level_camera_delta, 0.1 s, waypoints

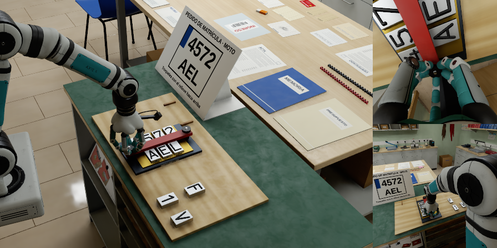R -175 1075 1242, 0 100 0, -70 0 -71, 25, tips 0 -20 145, 20 -6 145, 15 15 146, -9 18 146, -14 -14 144. Base. Camera 1990, 1 62 79, 100 -1 0

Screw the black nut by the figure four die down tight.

R499500499500503500501t500498500i501499501m500500500r501499500l495506501 B500500500
